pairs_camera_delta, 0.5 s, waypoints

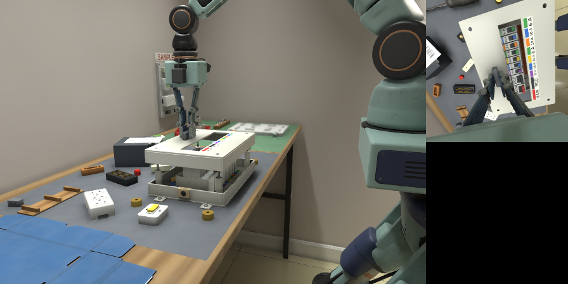R -69 -31 862, 1 97 23, 93 7 -36, 13. Base. Camera 1093, -2 -97 -23

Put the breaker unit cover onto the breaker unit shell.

position x=+0 y=+6 z=+2 rotation rx=-0.1 ry=-0.3 rz=-0.4 grip=-13 | base forward=+0 left=+0 turn_left=+0.0
